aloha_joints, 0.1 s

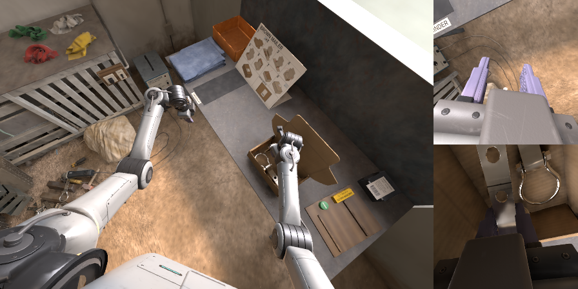R joints 23 -4 -8 62 13 -78 137, 579 -185 898, 12 -2 -99, -62 78 -9, 29. L joints 28 10 9 68 -68 -80 -16, 590 299 987, 20 -4 -98, -93 -32 -18, 48. Torso joints 623. Base. Camera 213 19 1730, 34 12 -93, 34 -94 0
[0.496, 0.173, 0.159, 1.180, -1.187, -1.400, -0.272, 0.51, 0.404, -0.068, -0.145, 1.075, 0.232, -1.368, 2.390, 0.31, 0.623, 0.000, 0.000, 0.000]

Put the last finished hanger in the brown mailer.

[0.497, 0.172, 0.160, 1.180, -1.188, -1.401, -0.271, 0.51, 0.402, -0.065, -0.144, 1.083, 0.231, -1.373, 2.388, 0.21, 0.623, 0.000, 0.000, 0.000]
